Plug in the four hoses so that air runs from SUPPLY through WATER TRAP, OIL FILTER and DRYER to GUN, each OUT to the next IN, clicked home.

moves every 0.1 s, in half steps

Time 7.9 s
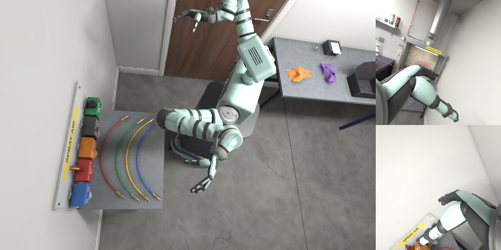C568 R535687429440519422425519563081t513490603i518589604m503590605e607700508 L543691271410533471475516596081t513510603i518411604m503411605e525720332

R503530632475504465500 L514482548463466452500
R516536622472502466500 L513484550460464448500
R523538603473498470500 L513488550461464446500
R527536587471496474500 L510490551461466444500
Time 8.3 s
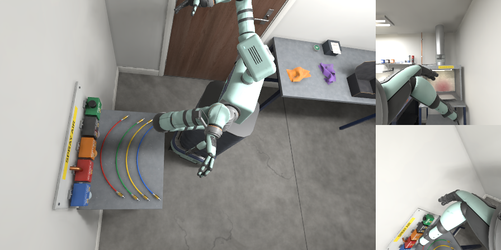C568 R538695454444516418433549555081t513490603i518589604m503590605e621712521 L547689281441550437466555576081t513510603i518411604m503411605e522735332

R528536573471494476500 L508492552459466444500
R528534560472492479500 L505494553459464444500
R526532549470492482500 L503498555459464444500
R524532537470492484500 L503500555462466443500
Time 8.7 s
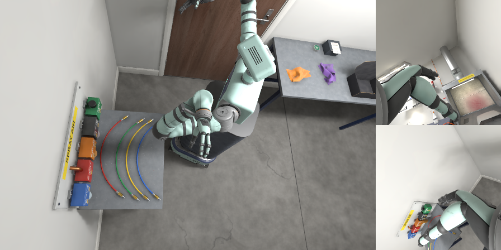C568 R543703467450504413440570538081t513490603i518589604m503590605e635721526 L549688293483543411481587545081t513510603i518411604m503411605e522751328

R523530530469490486500 L502502552464464443500
R519528522471492487500 L502504552464462443500
R515528516470492489500e531516503 L502504552466460444500
R511530511468494490500 L500506551466458444500
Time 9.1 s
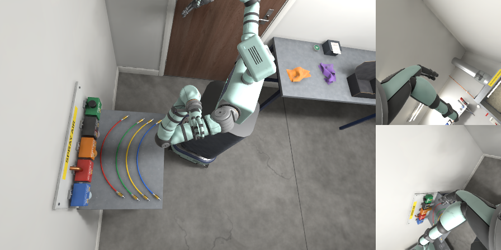C568 R547709472455488411445582516081t513490603i518589604m503590605e643725528 L550688305524515404512598518081t513510603i518411604m503411605e526765322

R505532508468496490500 L498506551468458445500
R502532505468496490500 L495508552469456447500
R500532504466496489500 L494510554468452449500
R499534504464498488500 L494510554467450451500
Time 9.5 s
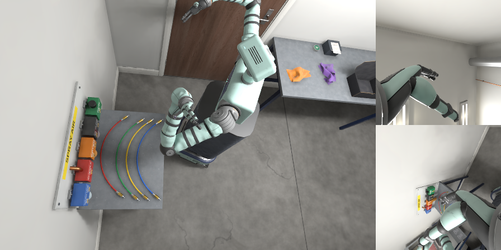C568 R547717474456468416452587492081t513490603i518589604m503590605e647730528 L549690318554475420547588505081t513510603i518411604m503411605e533776314

R497536503464500488500 L495510552467448453500
R495540502464502488500 L494512554468446456500
R496542500463502486500 L492514555467444457500
R495544502461504485500 L489516556466442461500
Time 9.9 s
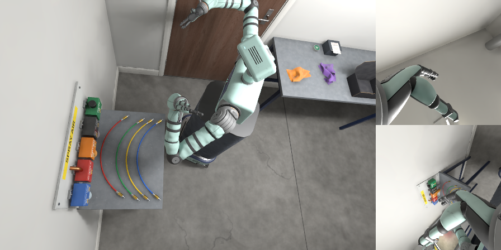C568 R545725475450451429461586468081t513490603i518589604m503590605e648738530 L547692332566438457572569511081t513510603i518411604m503411605e542783305

R494546504459506484500 L486518559463442467500
R494546504459506484500 L486522559462440470500
R494548504460508482500 L485526561461438474500
R497550503458510480500 L483530562459438478500
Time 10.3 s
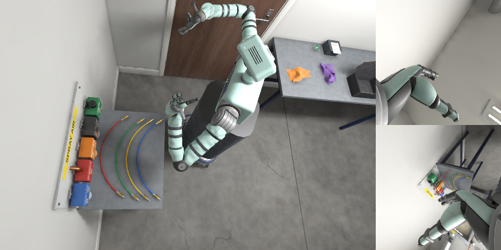C568 R543736477439438450469577444081t513490603i518589604m503590605e648750530 L543697347557419508577557527081t513510603i518411604m503411605e552785297

R500552504457510479500 L481532561457438484500
R500552504457510479500 L481538561454438487500
R500554506455512477500 L481544561452440492500
R503554508454512476500 L479548560449442498500
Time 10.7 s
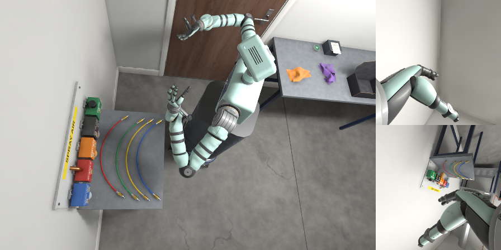C568 R542748480425438477475558423081t513490603i518589604m503590605e651764528 L537707363535427559566563540081t513510603i518411604m503411605e560784289

R506554507454512474500 L478554558446444501500
R506554507455512472500 L479562556444446506500e527468463
R509554505455514472500 L479568554442448512500
R510556506454514469500 L478572552439452515500
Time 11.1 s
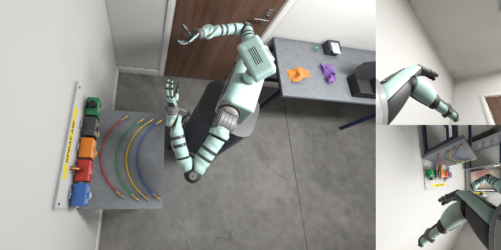C568 R543762482412452506476533409081t513490603i518589604m503590605e656776523 L531723377506461592546583532081t513510603i518411604m503411605e565779282

R510554506454512469500 L480578546437458519500
R512554507455512468500 L482584540436462523500
R513554505455512466500 L484586537432466526500
R516552504453512465500 L484590530432472527500
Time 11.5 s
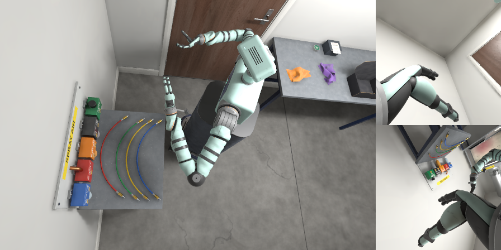C568 R545775484405482526472506404081t513490603i518589604m503590605e661784518 L526744386481508598525597497081t513510603i518411604m503410605e568772278

R518552505456512464500 L485596522431478529500
R518552505457512460500 L486598514429484529500
R519550505458510458500e515500495 L485598505429488529500
R521548508461510457500e513490501 L484600496428490530500
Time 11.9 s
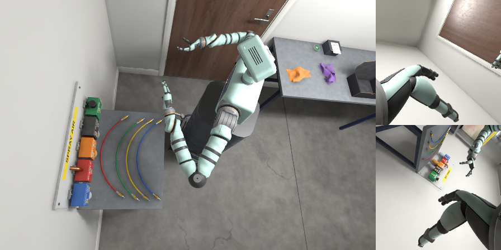C568 R549789486408521534462485409081t513490603i518589604m503590605e666786516 L521768388464550579507586449081t513510603i518411604m503410605e568765276

R522546509463512456500e509476510 L483600487427494528500
R527542514467514453500e504462519 L481598476424496525500
R531538520470514450500 L478596464424496525500
R530530527476516452500 L475586458429496522500e483480504
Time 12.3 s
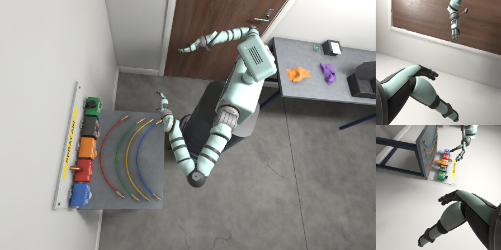C568 R556800490427559533446480418081t513490603i518589604m503590605e667778519 L516791381449575541496545411081t513510603i518411604m503410605e565758276

R527520530482516457500 L476568457438496517500e485490505
R525510529488514463500 L479550460450496513500e484490509
R522502526494512472500 L484534468462494509500
R514498518496508481500 L490518477476494506500
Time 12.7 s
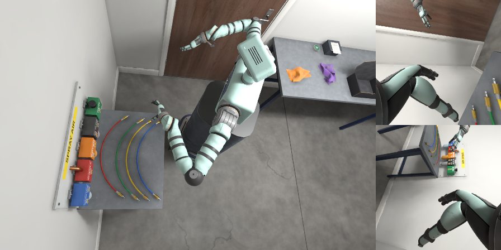C568 R561803496448578534434489425081t513490603i518589604m503590605e666765524 L511802372441580512496513401081t513510603i518411604m503410605e562756277

R508496507 L498506489490498503500
R504496501501502498500 L501498496
hold
hold
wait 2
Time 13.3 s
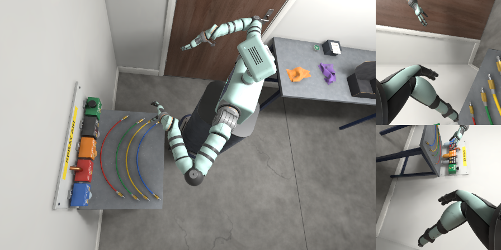C568 R561803496450579535433490426081t513490603i518589604m503590605e665763525 L511803371440579510497510401081t513510603i518411604m503410605e562756277

R503494499 L504496501
R503494497
L503496499
hold
